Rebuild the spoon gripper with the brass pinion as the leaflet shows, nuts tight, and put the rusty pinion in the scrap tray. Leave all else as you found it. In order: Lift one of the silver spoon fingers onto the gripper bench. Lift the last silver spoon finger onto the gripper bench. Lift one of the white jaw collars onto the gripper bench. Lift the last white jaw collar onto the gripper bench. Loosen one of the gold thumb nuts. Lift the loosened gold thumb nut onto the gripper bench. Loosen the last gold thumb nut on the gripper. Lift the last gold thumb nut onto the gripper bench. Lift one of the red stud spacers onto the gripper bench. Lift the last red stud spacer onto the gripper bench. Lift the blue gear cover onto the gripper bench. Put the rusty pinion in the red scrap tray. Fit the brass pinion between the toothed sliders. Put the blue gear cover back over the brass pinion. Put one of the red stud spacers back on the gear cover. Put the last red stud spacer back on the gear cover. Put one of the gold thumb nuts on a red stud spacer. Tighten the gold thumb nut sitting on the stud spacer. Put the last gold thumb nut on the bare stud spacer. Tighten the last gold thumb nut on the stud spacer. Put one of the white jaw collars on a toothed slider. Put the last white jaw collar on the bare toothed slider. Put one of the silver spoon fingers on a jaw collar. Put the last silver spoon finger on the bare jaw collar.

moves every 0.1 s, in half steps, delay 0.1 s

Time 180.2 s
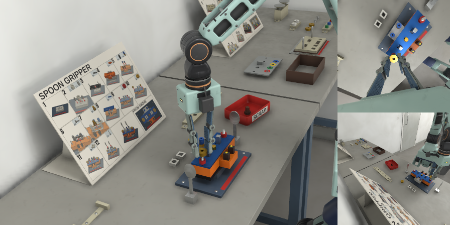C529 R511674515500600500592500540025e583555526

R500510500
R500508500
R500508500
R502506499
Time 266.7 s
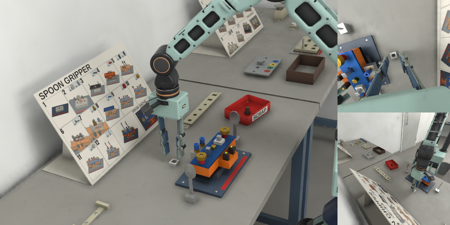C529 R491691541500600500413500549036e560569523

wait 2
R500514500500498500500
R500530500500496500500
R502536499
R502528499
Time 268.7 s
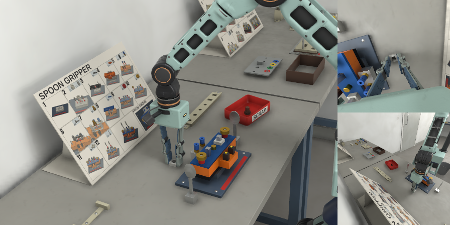C529 R491699541500600500412500548023e557572524

hold
hold
R500480500
R500458500
R503432497500502500500
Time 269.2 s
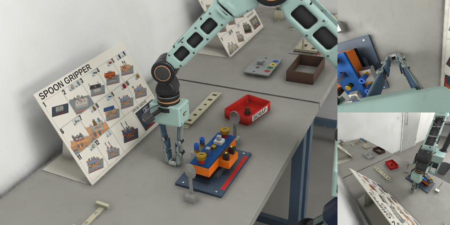C529 R491696541500600500412500548023e557572524

R509418492
R520410484500502500500
R535414474499502498500
R555434460500504497500
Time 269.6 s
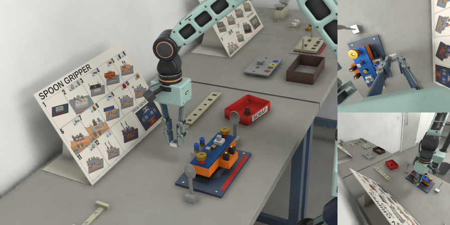C529 R496676538499600500413499549023e570562520

R572462452
R576486448499502498500
R576498448499502498500
R558510460
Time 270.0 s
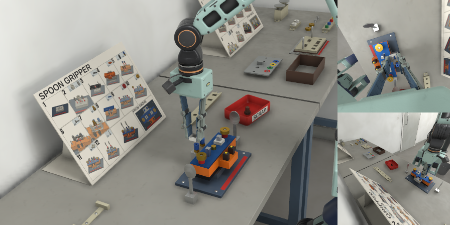C529 R511671527499600500414499551023e585554516

R535516474
R514514489499502498500
hold
R500500500
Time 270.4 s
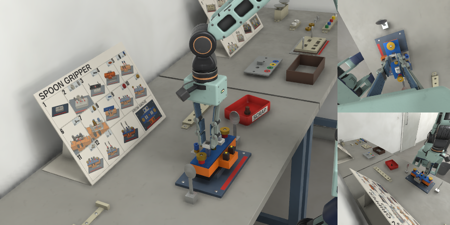C529 R516673524500600500415500552023e588553515

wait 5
R500502500
R500504500
R500508500
R500510500
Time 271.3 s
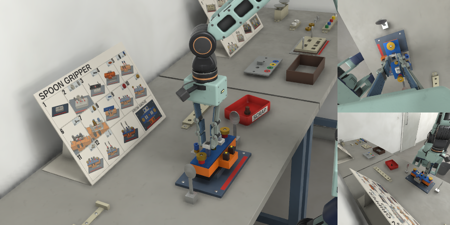C529 R516674524500600500415500552023e587553515

R500510500
R500510500
R500510500
R500512500
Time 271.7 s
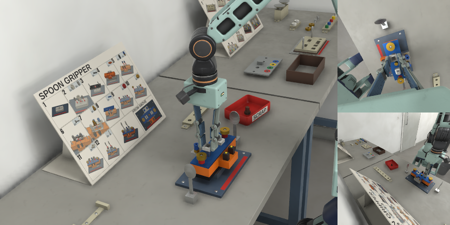C529 R516676524500600500415500552023e586553515

R500512500
R500510500
R500510500
R500510500
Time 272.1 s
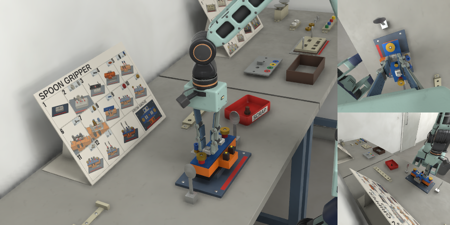C529 R516678524500600500415500552023e584554515

R500510500
R500510500
R500508500
hold
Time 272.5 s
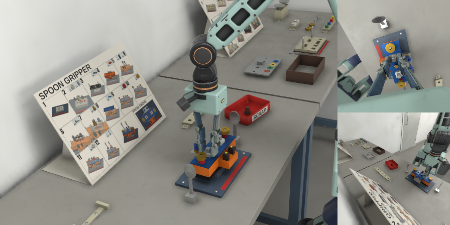C529 R516680524500600500415500552023e583555515

hold
R500502500500500500521
hold
R500502500
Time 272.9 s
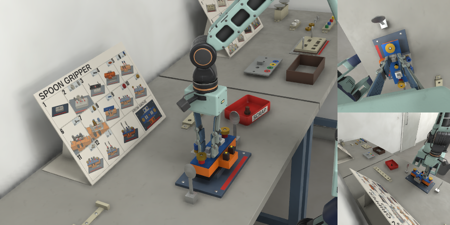C529 R516681524500600500415500552036e583555515

hold
hold
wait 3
R500482500
R502466506502498499500
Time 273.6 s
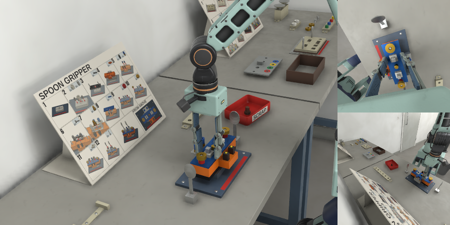C529 R516680524500600500415500552044e584554515

R517460530507498496500
R533468559512498493500
R543478578514500491500
R547490586514500491500
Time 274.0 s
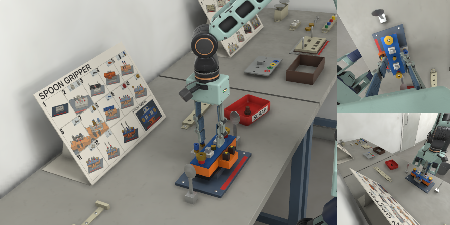C529 R521673532503600506414500551044e590552516

R549500589514498491500
R551508588515498490500
R547524583518498490500
R542542574518498490500
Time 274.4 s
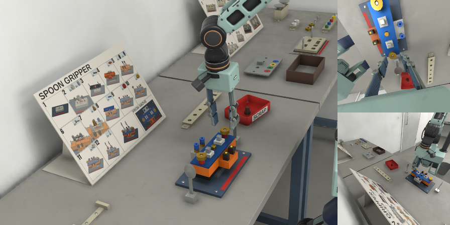C529 R532673551509598516413500550044e591552518

R531560557518498490500
R523570541516498492500
R512564521512498493500
R504546507507500496500
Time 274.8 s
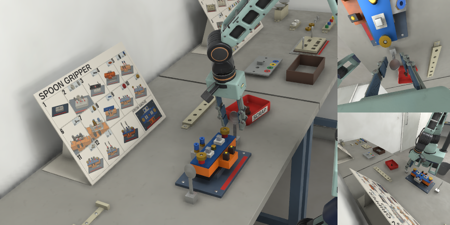C529 R538686562516595527413500549044e580556519

R500524500504500499500
hold
hold
hold
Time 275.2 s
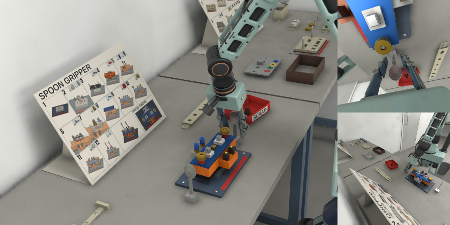C529 R538691563517594530413500549044e577557518

hold
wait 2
R500514500500504500500
R500530500500506500500e476514509
R499534498
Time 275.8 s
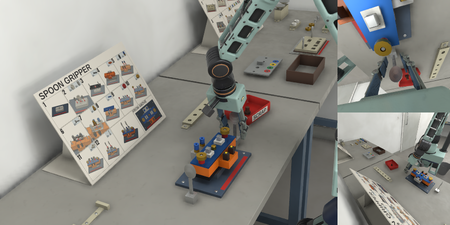C529 R538693563517594530414500550044e576558518

R500528500
R502516499
hold
hold
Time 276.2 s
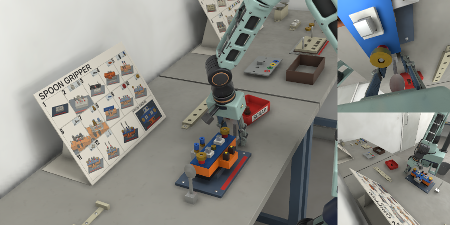C529 R538698563517594529414500551044e572561519

hold
R500500500500500500471
hold
hold
hold
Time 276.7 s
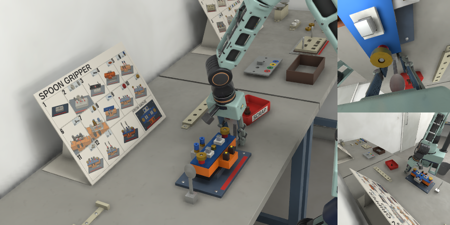C529 R538698563517594529414500551026e572561519

hold
hold
hold
hold
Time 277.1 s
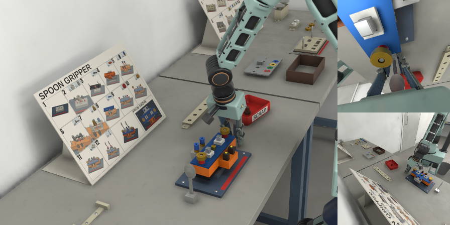C529 R538698563517594529414500551023e572561519

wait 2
R500482500
R500460500
R497434497
R494418492
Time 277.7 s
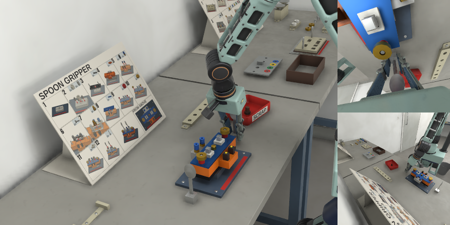C529 R538690562517594529414500551023e578557519

R488410479
R479412465
R468434446
R459460428
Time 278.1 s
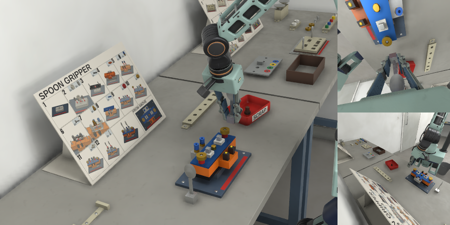C529 R534672555517594529414499551023e589552516

R454484419
R457502422
R467512441
R480516462
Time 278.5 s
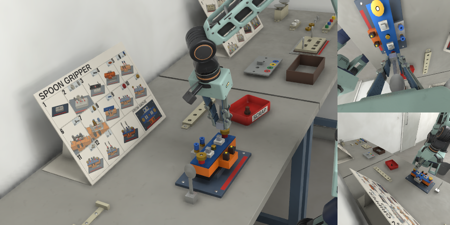C529 R525671539518594530414500551023e584554512

R490512482498502501500
hold
hold
hold
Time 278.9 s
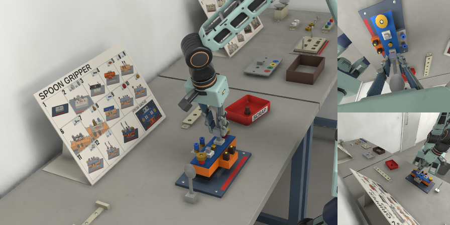C529 R524672537518594529414500552023e582555511

hold
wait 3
R501504502
R501506502
R500508500
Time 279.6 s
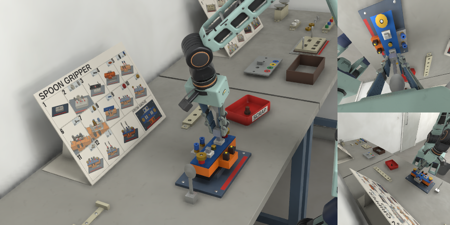C529 R524673537518594529414500552023e582555511

R500508500
R500510500
R500510500
R500510500
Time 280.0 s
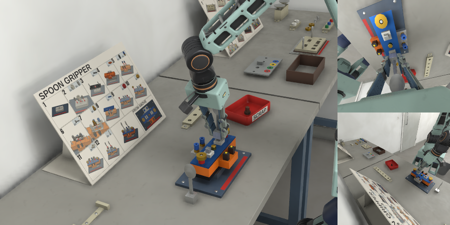C529 R524675537518594529414500552023e581556511

R500508500
R502508499
R502508499
R500504500
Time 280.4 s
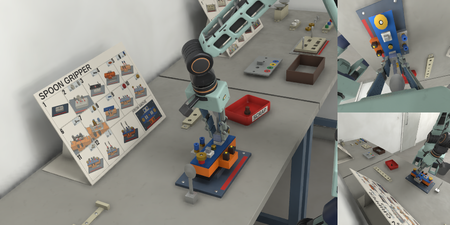C529 R524677537518594529414500552023e580556511

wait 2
R500506500
R500508500
R500512500
R500514500
hold
